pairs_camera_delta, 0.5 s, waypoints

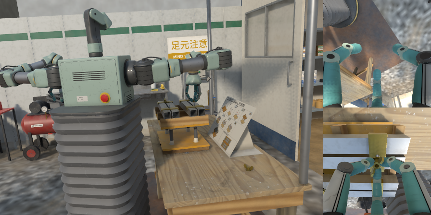R 193 -49 1471, 5 97 22, -40 22 -89, 12, tips 0 -15 147, 13 7 146, -11 7 146. L -630 -57 1550, 7 98 21, -100 6 6, 68, tips 0 42 147, 36 -21 147, -36 -21 147. Base. Camera 537, -7 -98 -21

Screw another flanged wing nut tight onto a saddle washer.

R: position x=+1 y=+11 z=+2 rotation rx=+0.2 ry=+0.0 rz=-0.2 grip=-12 thumb thumb_x=+0 thumb_y=+13 thumb_z=-7 index index_x=-7 index_y=-9 index_z=-5 middle middle_x=+8 middle_y=-12 middle_z=-6 | L: position x=-1 y=+0 z=+0 grip=+1 thumb thumb_x=+0 thumb_y=+0 thumb_z=+0 index index_x=+0 index_y=+0 index_z=+0 middle middle_x=+0 middle_y=+0 middle_z=+0 | base forward=+0 left=+0 turn_left=+0.0
